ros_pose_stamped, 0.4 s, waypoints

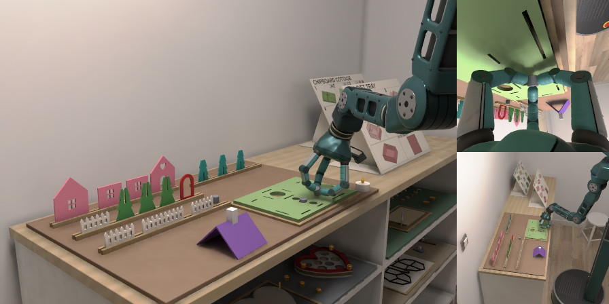R 465 -89 838, 7 39 -92, -75 62 21, 17, tips 0 -18 136, 14 8 136, -14 8 136. Base. Camera -281 689 1193, 80 -55 -23, -57 -82 -1
pose: {position: {x: 0.4654, y: -0.0889, z: 0.8380}, orientation: {x: -0.399, y: 0.894, z: 0.170, w: 0.113}}
gripper: {position: 0.0171}
thumb: {thumb_x: 0.0000, thumb_y: -0.0183, thumb_z: 0.1359}
index: {index_x: 0.0140, index_y: 0.0081, index_z: 0.1359}
middle: {middle_x: -0.0140, middle_y: 0.0081, middle_z: 0.1362}
base: {forward: 0.0000, left: 0.0000, turn_left: 0.000}

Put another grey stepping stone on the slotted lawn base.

pose: {position: {x: 0.4686, y: -0.0931, z: 0.8338}, orientation: {x: -0.370, y: 0.899, z: 0.194, w: 0.128}}
gripper: {position: 0.0023}
thumb: {thumb_x: 0.0000, thumb_y: -0.0157, thumb_z: 0.1341}
index: {index_x: 0.0105, index_y: 0.0054, index_z: 0.1330}
middle: {middle_x: -0.0115, middle_y: 0.0061, middle_z: 0.1341}
